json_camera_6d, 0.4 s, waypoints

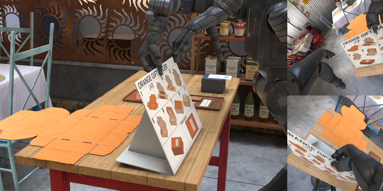R 50 -78 1332, 44 90 3, -83 39 40, 0, tips 17 42 125, 27 53 125, 5 54 124, -12 53 121, -27 52 109. L 146 -102 1057, 0 96 29, 100 2 -5, 96, tips 15 12 123, 21 -106 124, 4 -106 125, -13 -107 122, -28 -104 102. Base. Camera 574, 0 -96 -29
{"right": {"position": [0.050, -0.078, 1.332], "rotation": [-0.343, 0.202, -0.917, -0.830, 0.393, 0.397], "gripper": 0.000, "thumb": [0.017, 0.042, 0.125], "index": [0.027, 0.053, 0.125], "middle": [0.005, 0.054, 0.124], "ring": [-0.012, 0.053, 0.121], "little": [-0.027, 0.052, 0.109]}, "left": {"position": [0.146, -0.102, 1.057], "rotation": [0.049, -0.288, 0.956, 0.999, 0.016, -0.046], "gripper": 0.096, "thumb": [0.015, 0.012, 0.123], "index": [0.021, -0.106, 0.124], "middle": [0.004, -0.106, 0.125], "ring": [-0.013, -0.107, 0.122], "little": [-0.028, -0.104, 0.102]}, "base": [0.000, 0.000, 0.000]}

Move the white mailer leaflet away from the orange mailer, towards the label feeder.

{"right": {"position": [0.051, -0.134, 1.315], "rotation": [-0.344, 0.201, -0.917, -0.830, 0.393, 0.397], "gripper": 0.000, "thumb": [0.019, 0.075, 0.107], "index": [0.019, 0.036, 0.116], "middle": [0.005, 0.047, 0.121], "ring": [-0.011, 0.050, 0.120], "little": [-0.027, 0.051, 0.109]}, "left": {"position": [0.147, -0.102, 1.057], "rotation": [0.049, -0.287, 0.957, 0.999, 0.017, -0.046], "gripper": 0.096, "thumb": [0.015, 0.012, 0.123], "index": [0.021, -0.106, 0.124], "middle": [0.004, -0.106, 0.125], "ring": [-0.013, -0.107, 0.122], "little": [-0.028, -0.104, 0.102]}, "base": [0.000, 0.000, 0.000]}
